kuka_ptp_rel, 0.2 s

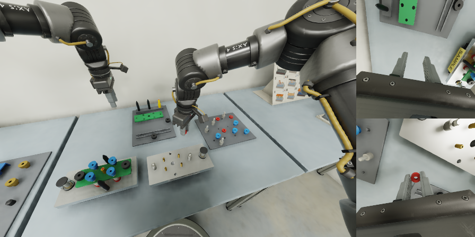R joints 121 1 -114 100 -62 26 133, 482 -21 954, 1 0 -100, -83 56 -1, 20. L joints 132 26 -134 87 -70 39 -109, 570 300 1043, 0 0 -100, -96 -29 0, 36. Torso joints 651. Base. Head 1 43. Camera 133 2 1352, 73 1 -68, 2 -100 0

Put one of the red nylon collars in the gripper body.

R: PTP_REL {A1 1.96, A2 -2.22, A3 2.77, A4 5.20, A5 1.48, A6 0.07, A7 3.00}
R: GRIP(0.0)
L: PTP_REL {A1 -0.10, A2 -0.05, A3 0.00, A4 -0.05, A5 0.03, A6 -0.03, A7 0.02}
